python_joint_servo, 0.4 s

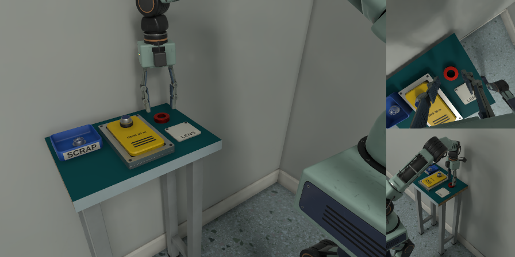R joints 5 55 37 76 -34 61 -130, 604 173 59, -1 0 -100, -21 -98 0, 64. Torso joints 307. Camera -88 455 406, 75 -43 -51, -50 -87 0
arm.servo_j([0.084, 0.958, 0.649, 1.323, -0.598, 1.062, -2.277])
arm.gripper.move(0.064)
torso.move(0.307)

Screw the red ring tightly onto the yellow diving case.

arm.servo_j([0.082, 0.963, 0.644, 1.325, -0.602, 1.055, -2.274])
